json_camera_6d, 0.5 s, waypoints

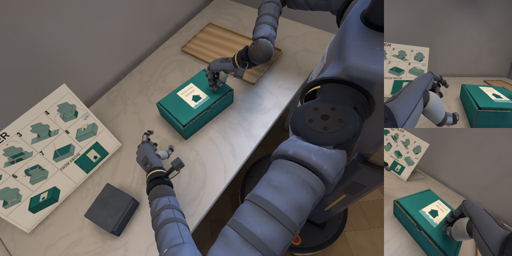R 78 -150 891, -15 59 79, -85 -49 21, 0, tips 14 41 124, 21 50 126, 4 50 125, -12 51 122, -27 53 109. L -103 41 802, 27 -38 89, 82 57 -1, 44, tips 14 -6 124, 16 -87 126, 6 -44 74, -10 -40 65, -22 -39 59. Base. Camera 811, -13 -53 -84
{"right": {"position": [0.078, -0.150, 0.891], "rotation": [-0.507, 0.641, -0.576, -0.849, -0.486, 0.208], "gripper": 0.000, "thumb": [0.014, 0.041, 0.124], "index": [0.021, 0.050, 0.126], "middle": [0.004, 0.050, 0.125], "ring": [-0.012, 0.051, 0.122], "little": [-0.027, 0.053, 0.109]}, "left": {"position": [-0.103, 0.041, 0.802], "rotation": [0.502, -0.731, -0.461, 0.822, 0.569, -0.007], "gripper": 0.044, "thumb": [0.014, -0.006, 0.124], "index": [0.016, -0.087, 0.126], "middle": [0.006, -0.044, 0.074], "ring": [-0.010, -0.040, 0.065], "little": [-0.022, -0.039, 0.059]}, "base": [0.000, 0.000, 0.000]}

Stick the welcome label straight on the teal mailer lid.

{"right": {"position": [0.035, -0.110, 0.895], "rotation": [-0.474, 0.774, -0.420, -0.871, -0.343, 0.351], "gripper": 0.000, "thumb": [0.015, 0.044, 0.123], "index": [0.021, 0.048, 0.125], "middle": [0.004, 0.050, 0.124], "ring": [-0.012, 0.051, 0.122], "little": [-0.028, 0.053, 0.109]}, "left": {"position": [-0.103, 0.041, 0.803], "rotation": [0.502, -0.731, -0.463, 0.822, 0.570, -0.008], "gripper": 0.042, "thumb": [0.014, -0.007, 0.125], "index": [0.016, -0.086, 0.126], "middle": [0.006, -0.044, 0.074], "ring": [-0.010, -0.040, 0.066], "little": [-0.021, -0.040, 0.059]}, "base": [0.000, 0.000, 0.000]}
